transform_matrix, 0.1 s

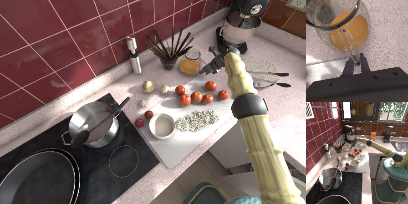R 694 -457 940, 51 -1 -86, -3 -100 0, 18. Camera 392 148 1602, 43 -29 -85, -64 -77 -6
matrix: 0.862 -0.026 0.505 0.694 -0.022 -1.000 -0.013 -0.457 0.506 0.000 -0.863 0.940; gripper: 0.018

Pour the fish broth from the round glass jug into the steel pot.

matrix: 0.863 -0.025 0.505 0.694 -0.022 -1.000 -0.013 -0.456 0.505 0.000 -0.863 0.940
